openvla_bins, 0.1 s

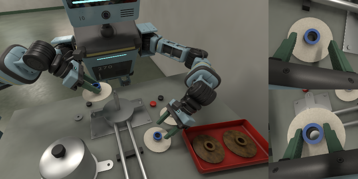R -154 -11 544, 65 44 62, 27 62 -73, 39. L 121 164 562, -58 72 38, -29 -61 74, 62. Base. Camera 571, -5 -75 -65

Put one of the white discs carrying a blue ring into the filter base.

141 122 131 128 130 131 68 128 128 128 128 128 128 143 128 128 128
